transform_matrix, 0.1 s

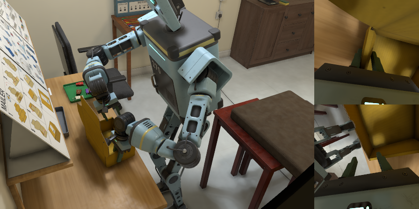R 358 -3 928, -30 -5 -95, 95 -3 -30, 57. L 407 200 850, 20 0 -98, 16 -99 3, 28. Base. Camera 685 1110 1883, -37 -71 -61, -90 43 5
right matrix: 0.012 0.954 -0.299 0.358 0.999 -0.027 -0.046 -0.003 -0.052 -0.298 -0.953 0.928; gripper: 0.057
left matrix: 0.966 0.158 0.202 0.407 0.162 -0.987 -0.001 0.200 0.199 0.034 -0.979 0.850; gripper: 0.028
base: 0.000 0.000 0.000

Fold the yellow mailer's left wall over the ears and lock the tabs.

right matrix: 0.012 0.953 -0.302 0.358 0.999 -0.027 -0.046 -0.003 -0.052 -0.301 -0.952 0.927
left matrix: 0.971 0.159 0.180 0.406 0.157 -0.987 0.025 0.208 0.182 0.004 -0.983 0.843; gripper: 0.020
